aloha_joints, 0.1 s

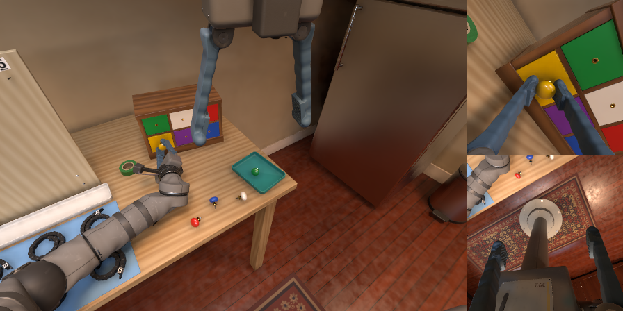R joints 127 33 -81 114 -94 127 -139, 327 -94 1255, 0 0 -100, 5 -100 0, 124. L joints 44 15 -69 74 -19 -72 -15, 759 98 869, 98 14 -13, 19 -61 77, 23. Camera 100 -18 1430, 70 -16 -70, -22 -98 0
[0.775, 0.268, -1.212, 1.290, -0.326, -1.251, -0.262, 0.19, 2.223, 0.576, -1.412, 1.995, -1.634, 2.219, -2.434, 1.00]

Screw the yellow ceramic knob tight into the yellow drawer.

[0.882, 0.294, -1.391, 1.283, -0.209, -1.326, -0.702, 0.14, 2.222, 0.576, -1.411, 1.995, -1.633, 2.219, -2.434, 1.00]
